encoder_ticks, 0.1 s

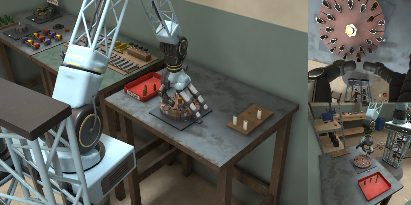R joints -6 37 -2 116 3 27 90, 640 47 905, 0 0 -100, 4 -100 0, 14, tips 0 -20 157, 30 121 160, 0 18 160, -30 120 161. Torso joints 559. Camera -485 -715 1814, 66 52 -54, 58 -81 -7
1975,2467,2023,3369,2083,2355,3067,14,0,-20,157,30,121,160,0,18,160,-30,120,161,559

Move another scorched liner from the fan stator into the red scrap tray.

1975,2467,2023,3369,2083,2356,3067,19,0,-22,158,30,124,157,0,21,160,-30,124,157,559
